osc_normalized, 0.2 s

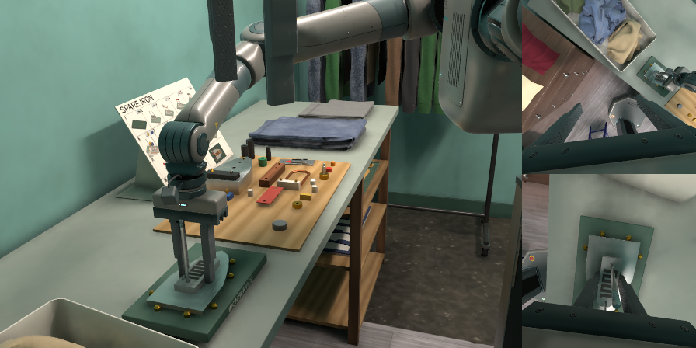R 606 166 47, 0 0 -100, 97 -26 0, 43. L 444 480 470, 0 0 -100, 50 -86 0, 128. Base. Camera 376 1002 565, 11 -93 -35, -99 -10 -4

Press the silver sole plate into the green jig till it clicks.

[0.000, 0.000, 0.000, 0.000, 0.000, 0.000, 0.52, 0.000, 0.000, 0.000, 0.000, 0.000, 0.000, -1.00, 0.000, 0.000, 0.000]
